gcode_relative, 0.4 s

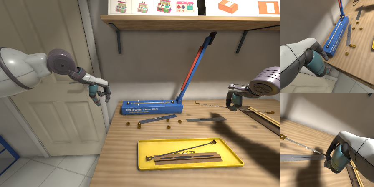R 846 -385 125, 8 -4 -100, 97 -21 9, 0, tips 24 48 133, 27 68 136, 9 55 81. L 654 337 180, 0 0 -100, -91 43 0, 14, tips 21 -34 153, 23 -83 154, 8 -54 93. Base. Head 14 26. Camera 265 22 449, 87 22 -44, 24 -97 0

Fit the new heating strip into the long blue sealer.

T1 G91 G1 X-20.7 Y82.2 Z0.0 A0.3 B0.0 C14.9 S0.0
